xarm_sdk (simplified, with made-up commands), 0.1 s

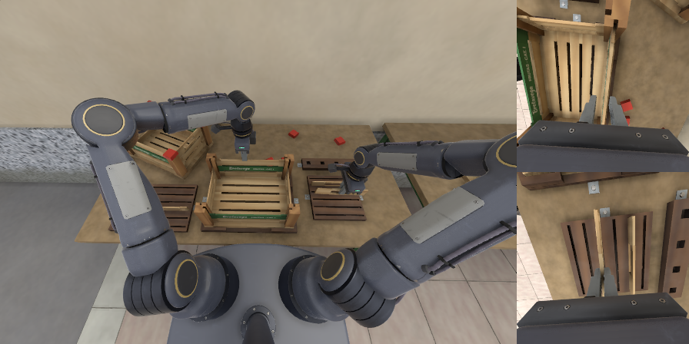R 394 -333 94, 0 0 -100, 100 -3 0, 5. L 495 58 191, 0 0 -100, 100 0 0, 24. Base. Camera 44 -1 746, 56 1 -83, 1 -100 0
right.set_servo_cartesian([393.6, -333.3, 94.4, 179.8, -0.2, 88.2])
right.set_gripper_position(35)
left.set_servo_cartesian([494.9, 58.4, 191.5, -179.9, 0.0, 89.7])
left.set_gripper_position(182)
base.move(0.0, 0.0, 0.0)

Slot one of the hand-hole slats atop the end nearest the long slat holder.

right.set_servo_cartesian([394.2, -300.8, 129.6, 180.4, -0.1, 82.7])
right.set_gripper_position(0)
left.set_servo_cartesian([475.4, 104.5, 188.9, -179.9, 0.0, 89.8])
base.move(0.0, -0.1, 0.0)
